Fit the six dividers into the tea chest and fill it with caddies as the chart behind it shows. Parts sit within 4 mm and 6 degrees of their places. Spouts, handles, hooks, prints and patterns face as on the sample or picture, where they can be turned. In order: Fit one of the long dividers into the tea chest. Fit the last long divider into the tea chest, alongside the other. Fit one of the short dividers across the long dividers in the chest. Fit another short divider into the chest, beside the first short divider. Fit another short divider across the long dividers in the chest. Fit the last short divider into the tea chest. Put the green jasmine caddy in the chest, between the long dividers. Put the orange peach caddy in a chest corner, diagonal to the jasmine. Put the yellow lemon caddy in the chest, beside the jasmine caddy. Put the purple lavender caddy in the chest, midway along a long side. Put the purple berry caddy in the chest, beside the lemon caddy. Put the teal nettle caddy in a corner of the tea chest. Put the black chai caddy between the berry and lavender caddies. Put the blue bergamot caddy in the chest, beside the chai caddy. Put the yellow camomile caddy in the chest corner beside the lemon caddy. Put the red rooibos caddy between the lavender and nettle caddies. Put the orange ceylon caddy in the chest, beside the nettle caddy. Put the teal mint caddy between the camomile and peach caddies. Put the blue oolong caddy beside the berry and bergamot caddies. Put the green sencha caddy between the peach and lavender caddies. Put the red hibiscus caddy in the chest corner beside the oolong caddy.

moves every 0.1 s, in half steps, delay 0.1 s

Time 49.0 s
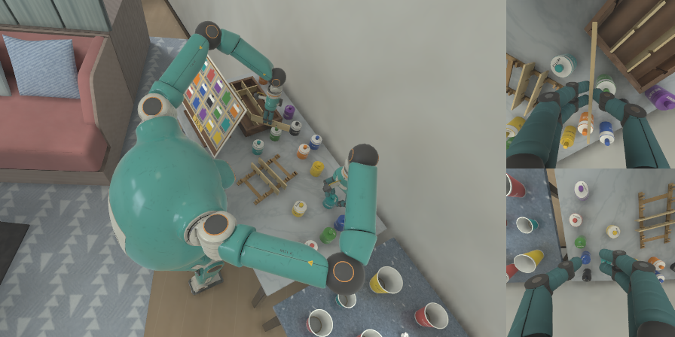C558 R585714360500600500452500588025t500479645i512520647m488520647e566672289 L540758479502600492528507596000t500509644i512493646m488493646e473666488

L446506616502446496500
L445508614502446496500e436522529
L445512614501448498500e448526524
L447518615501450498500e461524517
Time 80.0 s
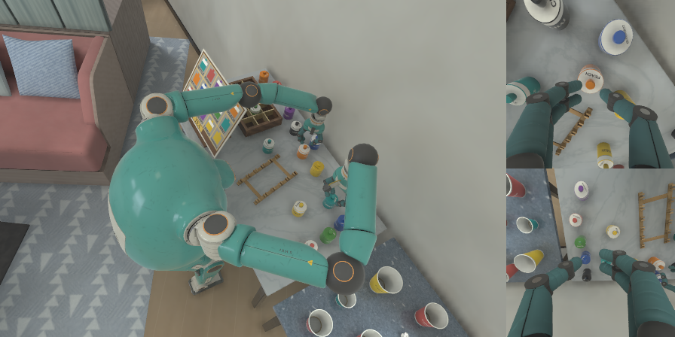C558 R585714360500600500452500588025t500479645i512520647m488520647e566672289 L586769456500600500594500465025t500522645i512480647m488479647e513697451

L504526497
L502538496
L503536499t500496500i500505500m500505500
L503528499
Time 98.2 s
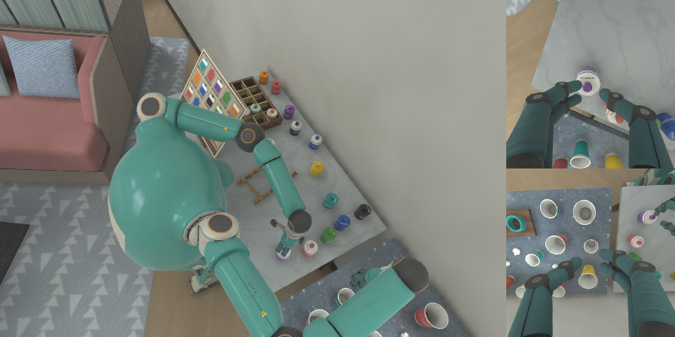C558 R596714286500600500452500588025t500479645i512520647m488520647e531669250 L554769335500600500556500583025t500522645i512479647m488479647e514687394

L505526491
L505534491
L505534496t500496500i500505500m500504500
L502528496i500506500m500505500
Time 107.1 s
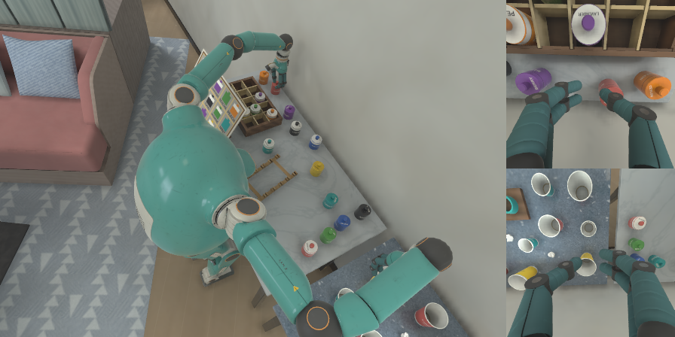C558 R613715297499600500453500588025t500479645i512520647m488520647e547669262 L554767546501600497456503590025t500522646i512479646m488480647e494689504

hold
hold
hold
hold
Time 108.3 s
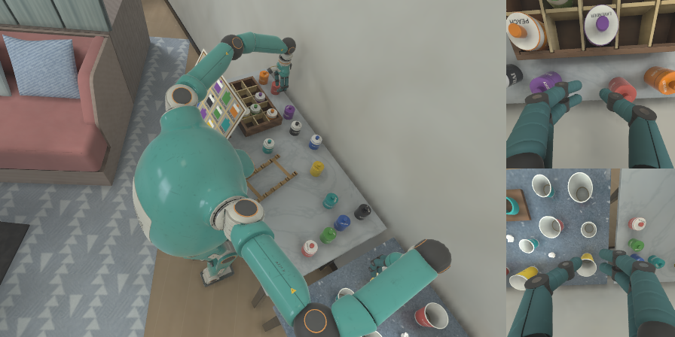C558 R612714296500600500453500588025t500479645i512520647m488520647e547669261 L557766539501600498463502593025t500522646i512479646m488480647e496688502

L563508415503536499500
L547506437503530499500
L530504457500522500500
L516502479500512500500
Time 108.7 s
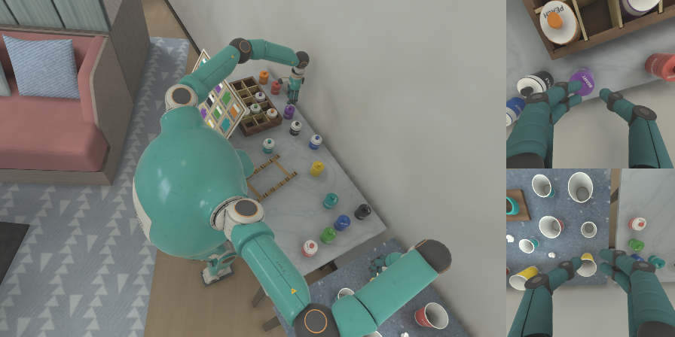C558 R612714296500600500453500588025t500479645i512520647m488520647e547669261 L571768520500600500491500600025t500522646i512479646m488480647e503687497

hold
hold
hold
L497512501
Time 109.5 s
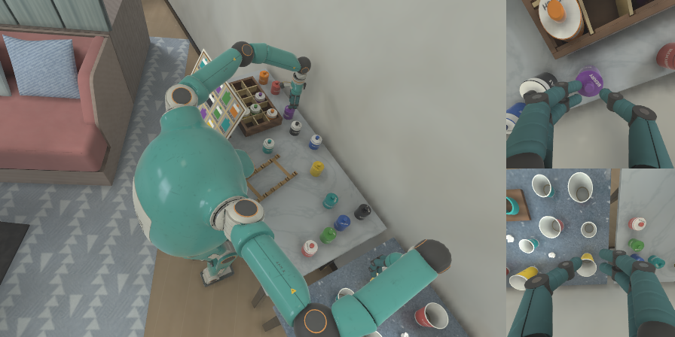C558 R612714296500600500453500588025t500479645i512520647m488520647e547669261 L573772518500600500496500600025t500522646i512479646m488480647e505690496

L500518500t500495500i500505500
Lt500495500i500505500m500505500
Lt500495500i500505500m500505500
L500500500t500495500i500505500m500505500
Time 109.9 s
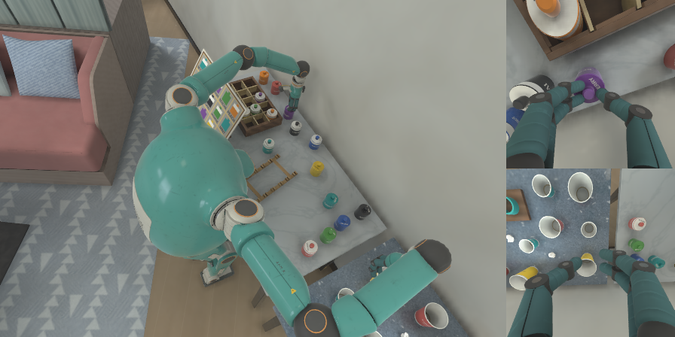C558 R612714296500600500453500588025t500479645i512520647m488520647e547669261 L573777518500600500496500600015t500516646i512484646m488484647e506693496

Lt500497500i500505500m500502500
Lt500497498i500502499m500502499
Lt500493497i500504498m500505498
L500498500t500490495i500506497m500507497
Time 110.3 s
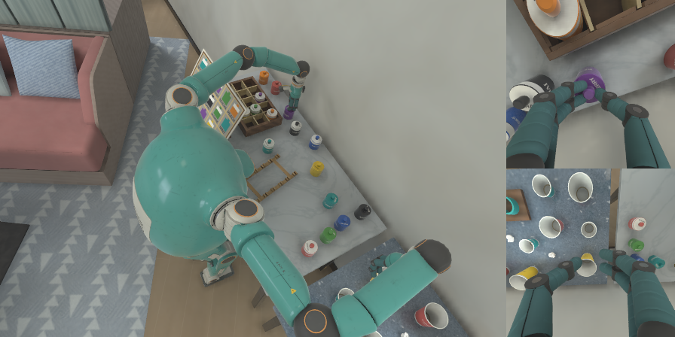C558 R612714296500600500453500588025t500479645i512520647m488520647e547669261 L573777518500600500496500600010t500514646i512487647m488487647e506693496

L500476500500498500500t500492497i500505498m500505498
L496448500500494500500m500506498
L481414501500484500500i500506498
L466396500500472500500t500492497
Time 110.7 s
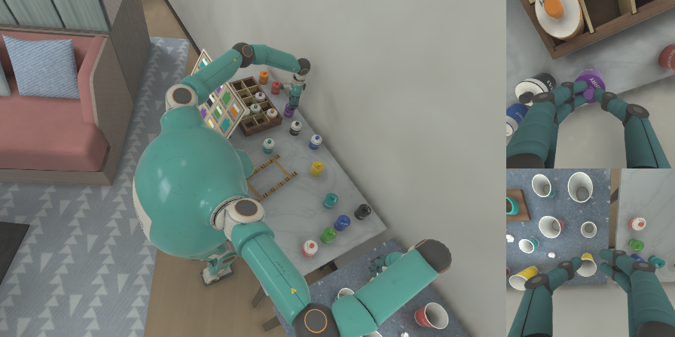C558 R612714296500600500453500588025t500479645i512520647m488520647e547669261 L573772518500600500494500600008t500512645i512487646m488487647e505689496

L449404502498456499500t500491496i500507497m500507497e439418522
L432432500497446501500t500490496i500508497m500508497
L404460501497440501500
L381482503498438499500
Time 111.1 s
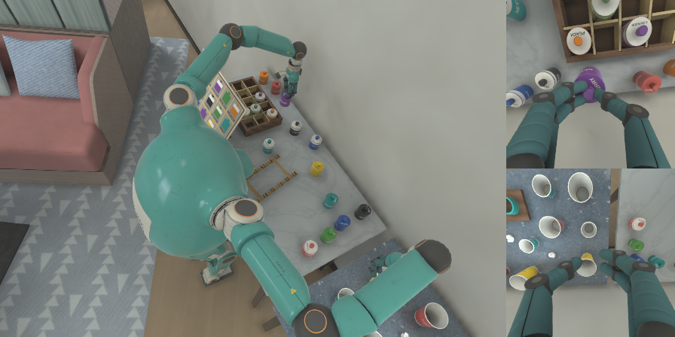C558 R612714296500600500453500588025t500479645i512520647m488520647e547669261 L564755518501600500470501595008t500512645i512487646m488487646e492673501

L368492502498438499500
L367498500498438499500
L368500498497438501500
L372502498497440501500
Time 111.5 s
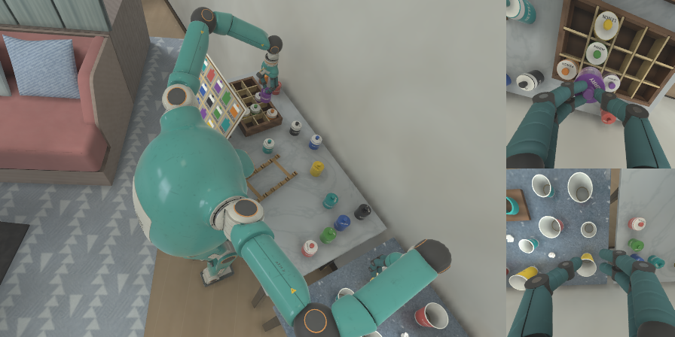C558 R612714296500600500453500588025t500479645i512520647m488520647e547669261 L535750519502600499427502569008t500512645i512487646m488487646e465666508

L385506500498444499500
L402512501500450500500
L436524500499464502500
L470532500499478502500
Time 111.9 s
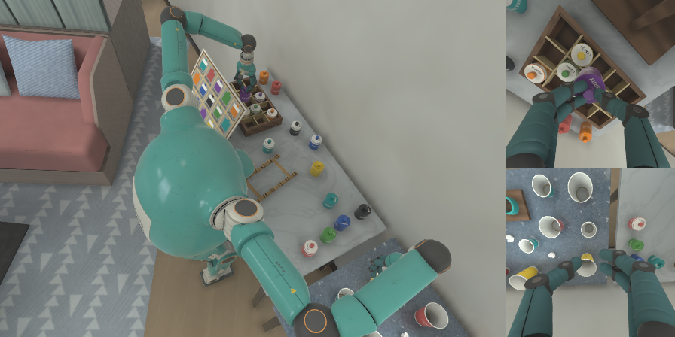C558 R612714296500600500453500588025t500479645i512520647m488520647e547669261 L513752519503600499407503538008t500512645i512487646m488487646e439668508

L491528500499490502500
L497518501
L500508500
L500502500500500500500
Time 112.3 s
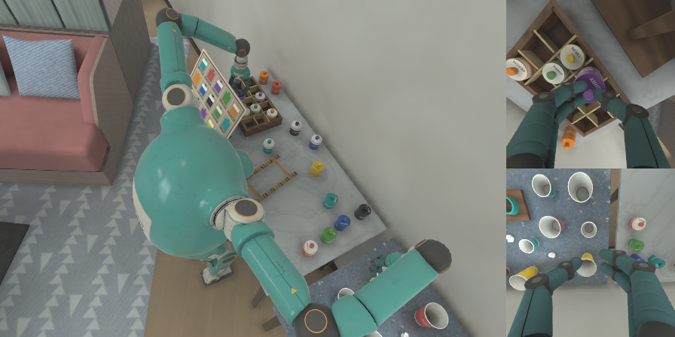C558 R612715296500600500453500588025t500479645i512520647m488520647e547669261 L507758519502600499403502524008t500512645i512487646m488487646e437670508

hold
hold
L502510505500496500500
L503520508500494500500
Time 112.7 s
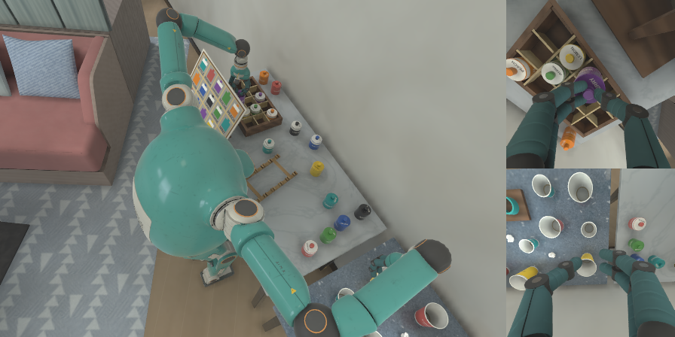C558 R612714296500600500453500588025t500479645i512520647m488520647e547669261 L506758519502600499403502524008t500512645i512487646m488487646e437670508

L502528505
L501532503500498500500
L500538500
L500544500e513518509
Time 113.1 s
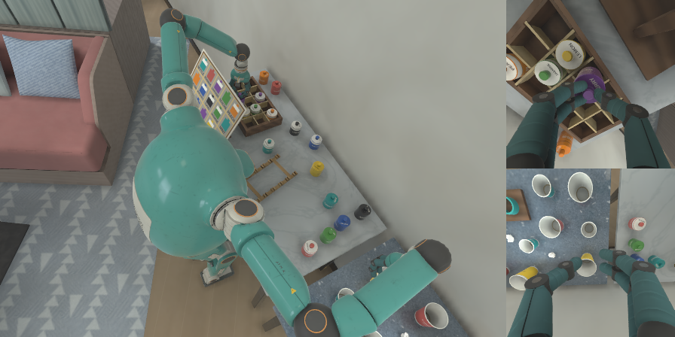C558 R612714296500600500453500588025t500479645i512520647m488520647e547669261 L507764520502600499402502521008t500512645i512487646m488487646e440671509

L498544499e511522510
L498540499t500493497i500506498m500506498
L502526501t500498499i500502499m500502499
L500518500t500501500i500499500m500499500
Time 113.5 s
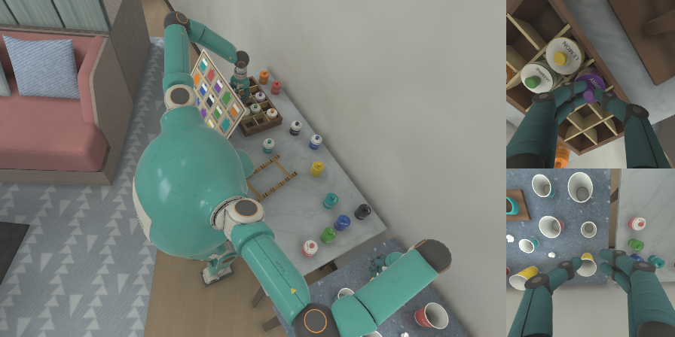C558 R612714296500600500453500588025t500479645i512520647m488520647e547669261 L507774520502600499402502521008t500512645i512487646m488487646e443674510

L500508500t500502500i500498500m500498500
Lt500503500i500496500m500496500
Lt500504500i500495500m500495500
Lt500508500i500493500m500493500
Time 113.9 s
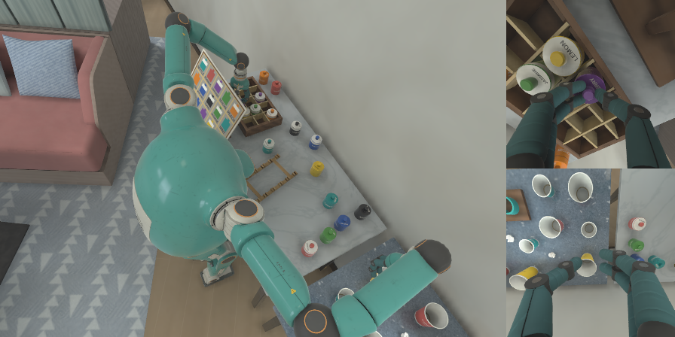C558 R612714296500600500453500588025t500479645i512520647m488520647e547669261 L507775520502600499402502521012t500514645i512485646m488485646e444675510

Lt500510501i500496500
Lt500510501
L498494499t500508501m500497500
L498476499t500506501m500497500
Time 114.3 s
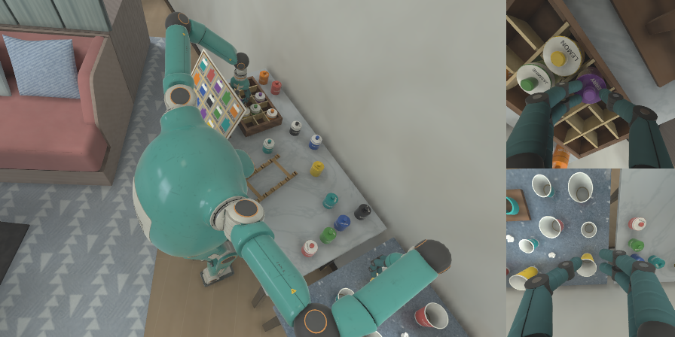C558 R612715296500600500453500588025t500479645i512520647m488520647e547669261 L507775520502600499402502521025t500522645i512480646m488480646e444675510

L505458496498502499500t500500501m500499500
L517452484498508499500t500497500m500501500
L536460467500522500500t500496500
L559476443502542501500
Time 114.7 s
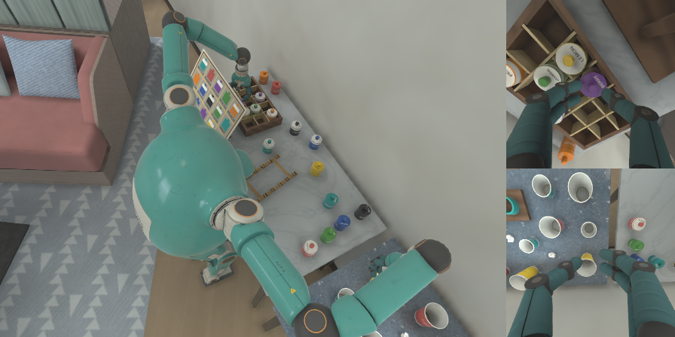C558 R611714296500600500453500588025t500479645i512520647m488520647e547669261 L509767518502600499403503525028t500524646i512480646m488478646e442673510

L576490425502558501500
L580500413500568500500e590490500
L572504407500574500500e593492495
L567506404500576500500e593496490
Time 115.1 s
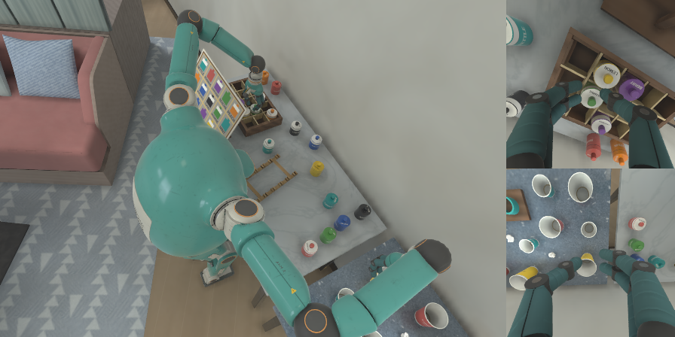C558 R612714296500600500453500588025t500479645i512520647m488520647e547669261 L525765501501600499423502564025t500522646i512480646m488479646e456671510

L559508400502576501500e591500487
L555508396500576500500e590500480
L549508395500574500500
L539510401500568500500
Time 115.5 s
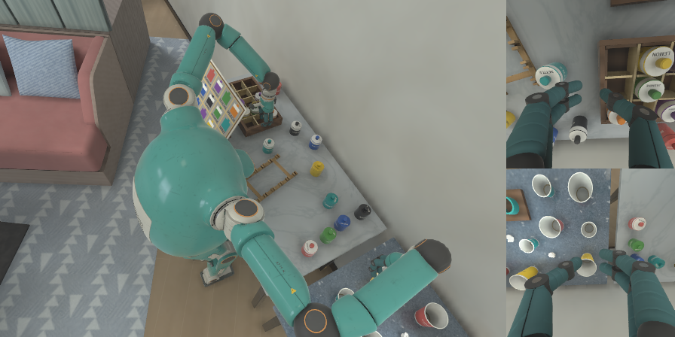C558 R612714296500600500453500588025t500479645i512520647m488520647e547669261 L537766479500600499470501595025t500522646i512480646m488479646e476671507

L529512411500560500500
L521508434500542500500
L512506461500524500500
L504504484
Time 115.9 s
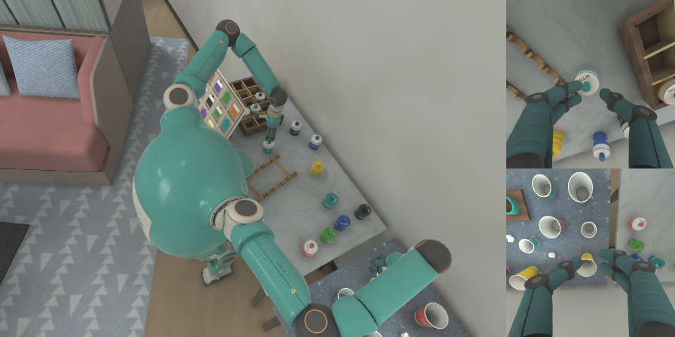C558 R612715296500600500453500588025t500479645i512520647m488520647e547669261 L543768462499600500508500600025t500522646i512480646m488479646e491672502

L500502496498502499500
hold
hold
L503512504
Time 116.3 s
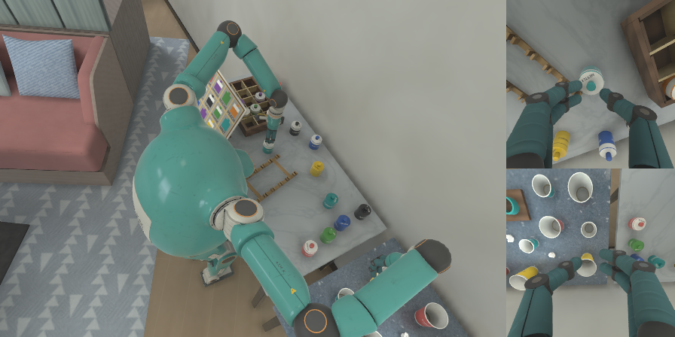C558 R612714296500600500453500588025t500479645i512520647m488520647e547669261 L544769461500600500510500599025t500522646i512480646m488479646e492673501

L506524506
L506534506e515514497
L504534505t500496500i500503500m500503500
L502528501t500495500i500504500m500504500
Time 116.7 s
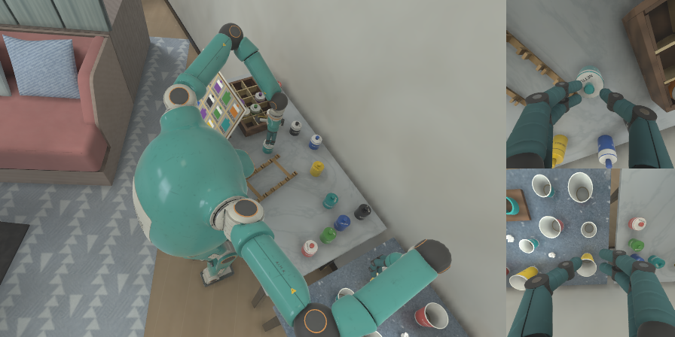C558 R612714296500600500453500588025t500479645i512520647m488520647e547669261 L544773462500600499510501599025t500522646i512480646m488479646e494675501

L500518500t500495500
Lt500495500i500504500m500504500
Lt500495500i500504500m500504500
Lt500495500i500504500m500504500
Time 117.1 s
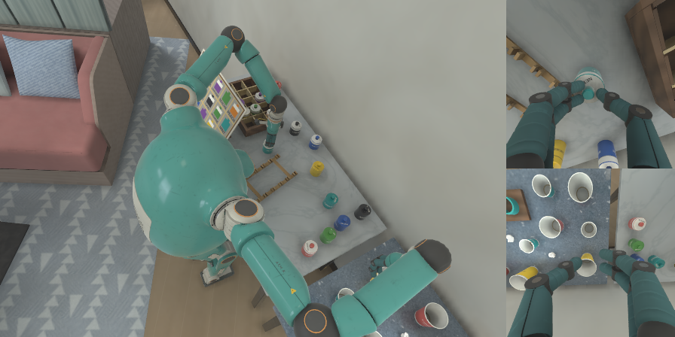C558 R612714296500600500453500588025t500479645i512520647m488520647e547669261 L545778462500600500510501600015t500516646i512484646m488484646e496677501

Lt500495500i500504500m500504500
Lt500500499i500499500m500504500
Lt500497499i500502500m500501500
Lt500493497i500505498m500504498
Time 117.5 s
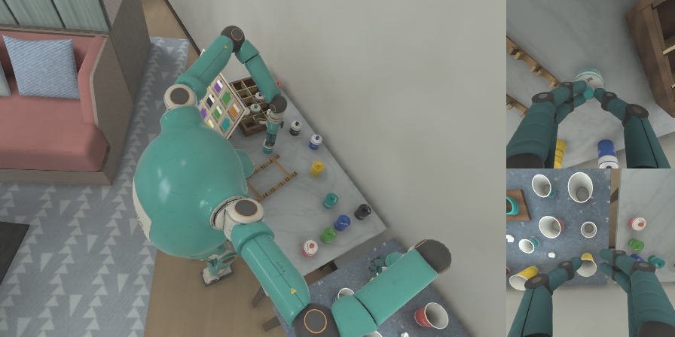C558 R612714296500600500453500588025t500479645i512520647m488520647e547669261 L545777462500600500510500600011t500514646i512486647m488486647e496677501

Lt500489496i500508497m500505497
L500496500t500492497i500506498m500505498
L500480504
L497458514i500506498
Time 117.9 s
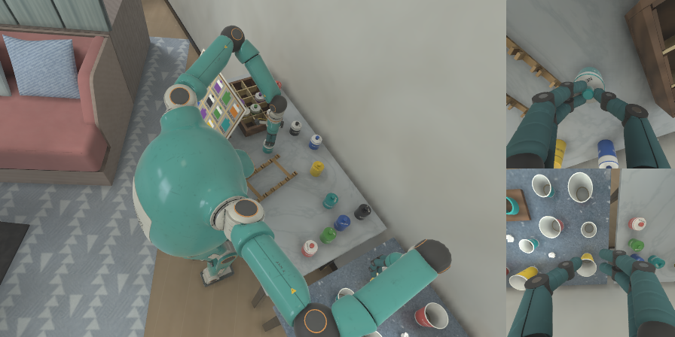C558 R612714296500600500453500588025t500479645i512520647m488520647e547669261 L545777462500600500510501600008t500512645i512487646m488486646e495677501

L490444545m500506498
L481438574t500492497i500507498
L476438596t500491496i500508497m500507497
L474440606t500490496m500508497
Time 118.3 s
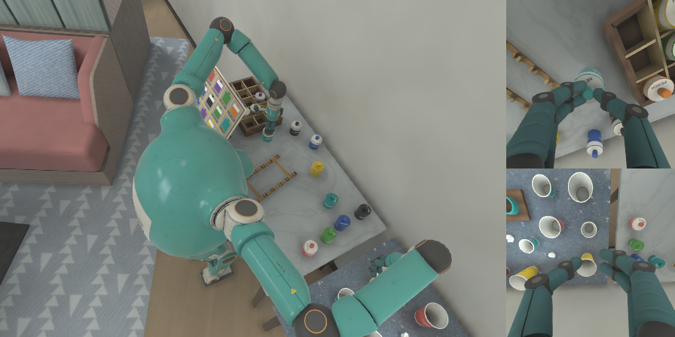C558 R612714296500600500453500588025t500479645i512520647m488520647e547669261 L542765474500600499510501599008t500512645i512487647m488486646e485672504

L472446612i500509497e421484517
L472456617e428488512
L471472618e441498509
L470484622500500500500
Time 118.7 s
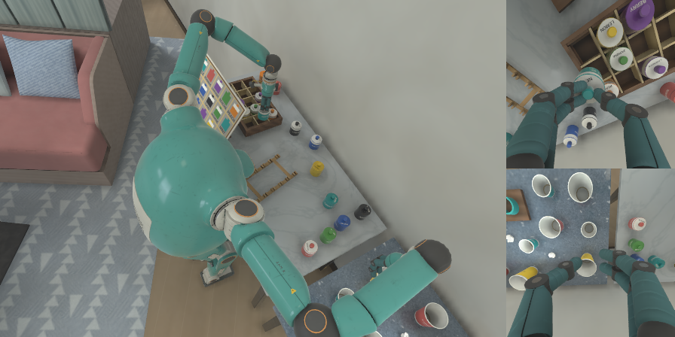C558 R612715296500600500453500588025t500479645i512520647m488520647e547670261 L537755495500600499510501599008t500512645i512487647m488487646e468669508

L469496624499500502500
L470498625
L471498623500500500500
L469500624
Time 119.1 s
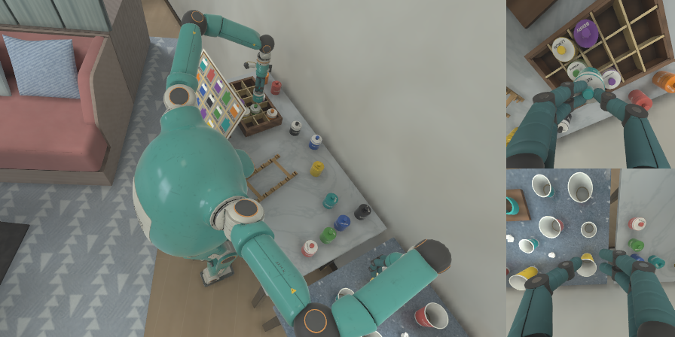C558 R612714296500600500453500588025t500479645i512520647m488520647e547669261 L529753525500600498510502599008t500512645i512487647m488487646e460671510

L469500624
L470500622
L475500611500500500500e536520501
L479504591
